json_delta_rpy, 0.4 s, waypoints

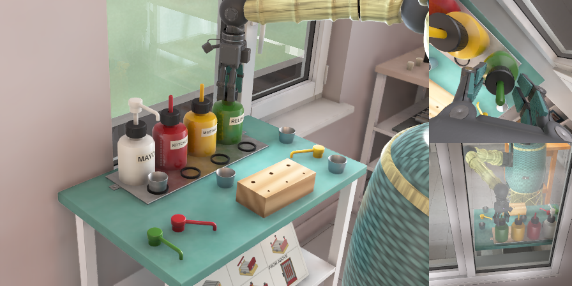R 885 -164 158, 0 0 -100, 62 -78 0, 64. Camera -298 719 751, 72 -51 -46, -56 -83 5

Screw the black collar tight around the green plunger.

{"arm": {"position": {"x": 0.3, "y": 0.7, "z": 0.1}, "rotation": {"roll": -0.2, "pitch": 0.0, "yaw": 50.1}}}
